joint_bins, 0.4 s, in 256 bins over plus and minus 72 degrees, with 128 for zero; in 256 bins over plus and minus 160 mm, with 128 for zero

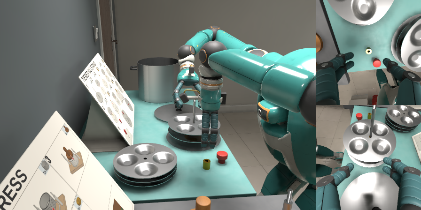R joints 99 107 -72 134 -51 46 -140, 390 -180 971, 13 65 -75, 99 -9 9, 68, tips 0 -43 146, 12 42 147, -12 42 147. L joints 118 64 -69 113 -74 95 -33, 443 125 990, 1 -1 -100, -33 -94 0, 68, tips 0 43 146, 12 -42 146, -12 -42 147. Torso joints 400. Base. Camera 726 766 1356, -20 -91 -36, -98 22 -2

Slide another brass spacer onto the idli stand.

129 127 129 127 128 130 130 128 128 130 128 128 126 128 128 126 128 127 128 128 129 127 127 129 102 128 119 128 128 137 128 128 137 128 128 128 128 128
